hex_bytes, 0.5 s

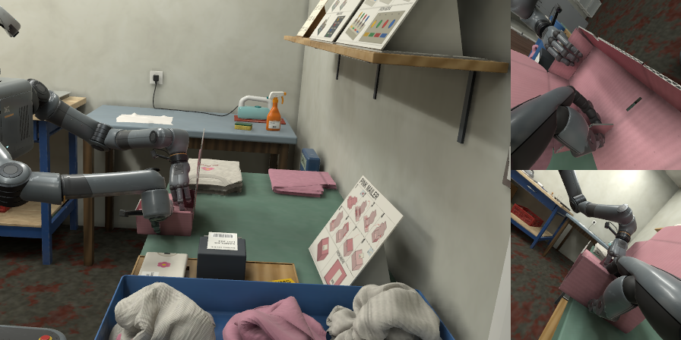R -247 600 1515, -1 90 43, -3 -43 90, 14, tips 16 37 123, 25 67 125, 6 68 125, -15 70 121. L -211 601 1753, 21 96 18, -8 -17 98, 29, tips 15 -31 123, 23 -44 116, 6 -108 123, -13 -45 109. Base. Camera 626, 2 26 97, 100 -8 0

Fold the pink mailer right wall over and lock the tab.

8007D585E8837FF80DFFF8008008007FA7EE7F7800800800800800800800800800800800800DA98008008008008008008008008008008008007FF800803
